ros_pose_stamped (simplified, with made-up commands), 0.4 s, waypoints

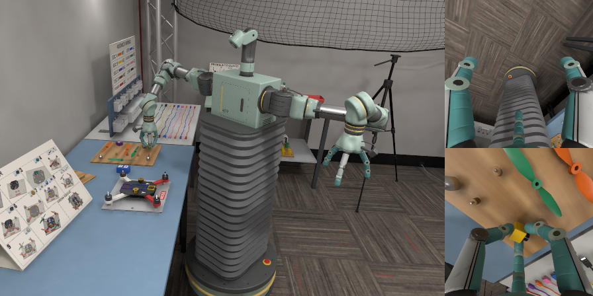R 191 -510 39, 0 0 -100, -56 -83 0, 23, tips 0 -18 146, 17 10 146, -17 10 146. L 205 578 304, 0 0 -100, 99 15 0, 142, tips 0 82 147, 71 -41 147, -71 -41 147. Base. Camera 1245 873 810, -71 -57 -41, -65 76 6
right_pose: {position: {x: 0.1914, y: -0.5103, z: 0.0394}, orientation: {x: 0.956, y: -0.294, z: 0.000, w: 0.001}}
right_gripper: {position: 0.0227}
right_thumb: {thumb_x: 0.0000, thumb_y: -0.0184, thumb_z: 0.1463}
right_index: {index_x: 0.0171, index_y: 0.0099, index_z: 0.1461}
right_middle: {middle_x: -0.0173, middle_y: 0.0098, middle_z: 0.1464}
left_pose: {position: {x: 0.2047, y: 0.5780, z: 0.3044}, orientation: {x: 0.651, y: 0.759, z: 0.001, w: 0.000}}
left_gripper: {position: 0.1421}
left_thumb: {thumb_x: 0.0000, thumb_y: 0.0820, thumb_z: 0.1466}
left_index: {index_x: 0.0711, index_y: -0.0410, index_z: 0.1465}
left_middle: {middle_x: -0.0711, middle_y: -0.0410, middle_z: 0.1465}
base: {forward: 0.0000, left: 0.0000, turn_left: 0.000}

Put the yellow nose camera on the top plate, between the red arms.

right_pose: {position: {x: 0.2526, y: -0.4285, z: 0.0769}, orientation: {x: 0.876, y: -0.482, z: -0.001, w: 0.001}}
right_gripper: {position: 0.0079}
right_thumb: {thumb_x: 0.0000, thumb_y: -0.0076, thumb_z: 0.1413}
right_index: {index_x: 0.0022, index_y: 0.0023, index_z: 0.1386}
right_middle: {middle_x: -0.0030, middle_y: 0.0017, middle_z: 0.1392}
left_pose: {position: {x: 0.2040, y: 0.5782, z: 0.3044}, orientation: {x: 0.651, y: 0.759, z: 0.000, w: 0.000}}
